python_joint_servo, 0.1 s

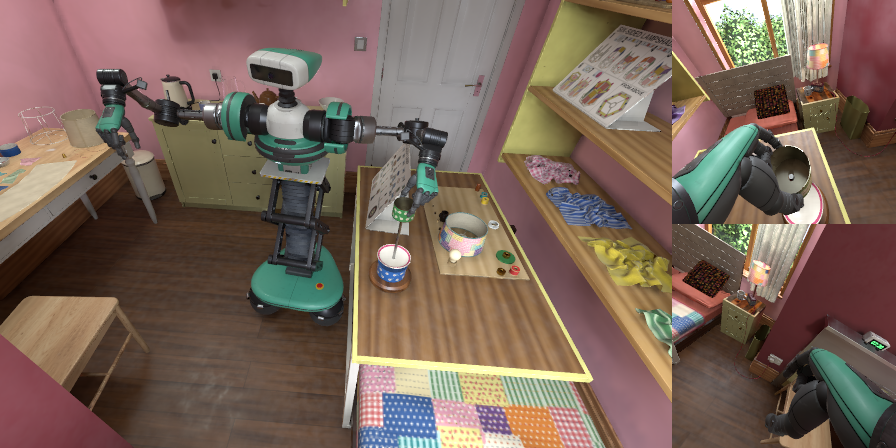R joints 14 85 30 106 97 -90 15, 416 -411 1205, -1 17 -99, 100 10 1, 39, tips 15 10 125, 15 83 126, 6 44 74, -10 40 66, -21 39 59. L joints 110 112 -83 111 100 -69 27, 390 484 1120, 13 -38 -92, -94 -33 1, 44, tips 15 -6 125, 15 -85 125, 6 -45 63, -10 -42 56, -22 -42 51. Torso joints 271. Base. Camera 1217 402 1705, -76 -12 -64, -19 98 3
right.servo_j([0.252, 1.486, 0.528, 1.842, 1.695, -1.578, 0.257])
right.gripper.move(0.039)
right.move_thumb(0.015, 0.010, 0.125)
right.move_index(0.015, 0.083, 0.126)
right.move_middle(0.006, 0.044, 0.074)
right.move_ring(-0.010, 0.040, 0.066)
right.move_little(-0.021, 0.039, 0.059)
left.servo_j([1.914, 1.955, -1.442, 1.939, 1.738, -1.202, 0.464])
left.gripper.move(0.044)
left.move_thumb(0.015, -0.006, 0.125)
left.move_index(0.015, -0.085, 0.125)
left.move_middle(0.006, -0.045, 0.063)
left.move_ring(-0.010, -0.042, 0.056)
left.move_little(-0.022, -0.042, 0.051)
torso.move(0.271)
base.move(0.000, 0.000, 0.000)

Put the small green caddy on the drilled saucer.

right.move_index(0.015, 0.084, 0.126)
left.servo_j([1.904, 1.967, -1.462, 1.948, 1.735, -1.173, 0.457])
left.gripper.move(0.029)
left.move_thumb(0.016, -0.018, 0.125)
left.move_index(0.015, -0.074, 0.125)
left.move_middle(0.006, -0.045, 0.062)
left.move_ring(-0.010, -0.042, 0.057)
